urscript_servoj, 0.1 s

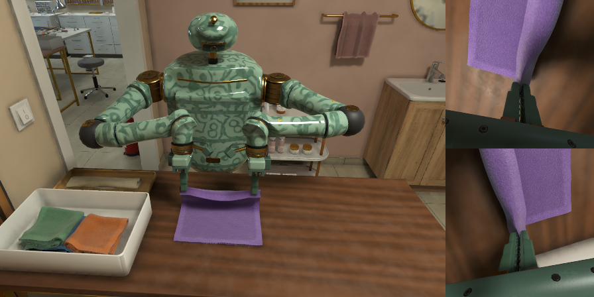R joints 85 27 -79 121 116 -126 45, 414 -70 97, 18 0 -98, 98 1 18, 4. L joints 95 45 -89 129 111 -109 30, 415 157 95, 19 0 -98, -98 -1 -19, 4. Torso joints 296. Base. Camera 1153 99 686, -86 -5 -51, -6 100 0
servoj([1.4916, 0.4641, -1.3717, 2.1149, 2.0215, -2.1908, 0.7771]) # right
rq_move(246) # right
servoj([1.6643, 0.7780, -1.5567, 2.2484, 1.9361, -1.8958, 0.5220]) # left
rq_move(246) # left
set_torso([0.296])
set_base([0.000, 0.000, 0.0000])

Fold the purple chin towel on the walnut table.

servoj([1.4029, 0.4579, -1.3364, 2.0778, 1.8198, -2.2055, 0.7011]) # right
rq_move(252) # right
servoj([1.5905, 0.7735, -1.5369, 2.2053, 1.7313, -1.8567, 0.4591]) # left
rq_move(252) # left
set_base([0.000, 0.000, 0.0001])
